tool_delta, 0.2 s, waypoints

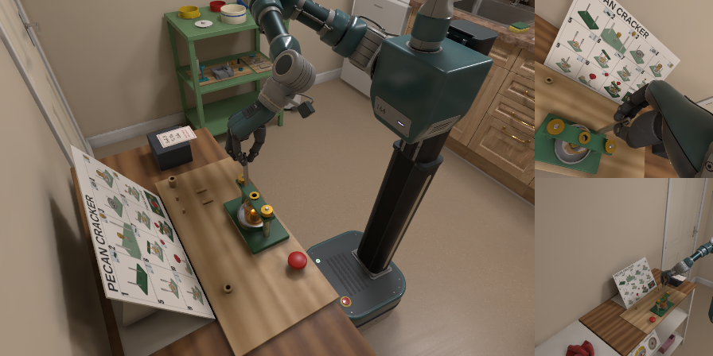R -42 508 584, -6 100 -2, -92 -7 -38, 3, tips 16 37 124, 23 54 125, 6 56 126, -10 43 56, -22 42 51. Base. Camera 746, 1 70 71, 100 -2 0

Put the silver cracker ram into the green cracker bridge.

R522483508500500499498t501509497i499496499m500495498r500500500l501499500 B500500500
